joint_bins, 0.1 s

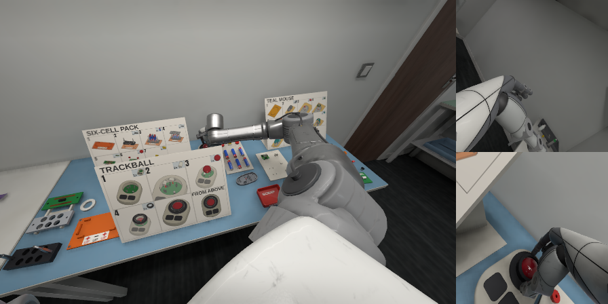R joints 35 69 -53 100 37 -55 66, 671 -450 55, 0 0 -100, 97 -24 0, 42, tips 12 10 134, 16 89 135, 7 47 80, -11 43 71. L joints 47 11 2 141 -67 -108 85, 458 414 513, 91 42 -9, 42 -91 0, 104, tips 9 10 133, 25 -112 135, 6 -113 135, -11 -113 131. Torso joints 735. Base. Head -46 43. Camera 113 -61 638, 50 -52 -69, -72 -70 0

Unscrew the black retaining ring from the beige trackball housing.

128 128 128 128 128 128 128 93 128 128 128 128 127 128 128 128 128 128 128 128 128 128 128 128 128 128 128 255 128 128 128 128 128 128 128 128 128 128 128 128 128 128 128 128 128 128
